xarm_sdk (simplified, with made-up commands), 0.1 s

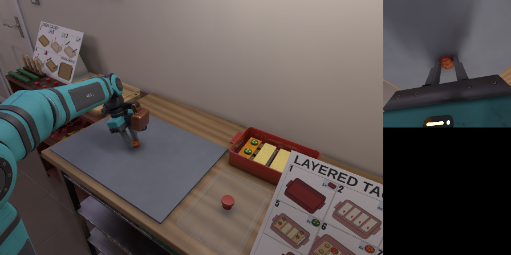R 465 374 25, 19 -29 -94, 83 56 0, 31. Camera 208 -360 620, 48 67 -57, 82 -56 3
arm.set_servo_cartesian([464.9, 373.6, 25.2, -179.9, 20.2, 124.1])
arm.set_gripper_position(242)

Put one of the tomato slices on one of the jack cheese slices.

arm.set_servo_cartesian([467.2, 370.6, 64.9, -180.0, 20.2, 124.0])
arm.set_gripper_position(226)
